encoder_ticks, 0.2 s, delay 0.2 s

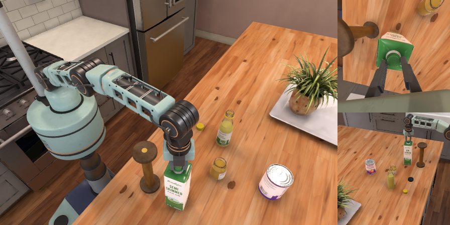R joints 90 62 3 29 -2 90 -129, 38 -751 250, 0 0 -100, 65 -76 1, 28. Torso joints 353. Camera -242 -965 858, 53 47 -71, 65 -76 -2
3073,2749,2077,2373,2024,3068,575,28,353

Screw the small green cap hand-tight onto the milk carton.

3062,2744,2037,2402,2059,3044,869,0,353
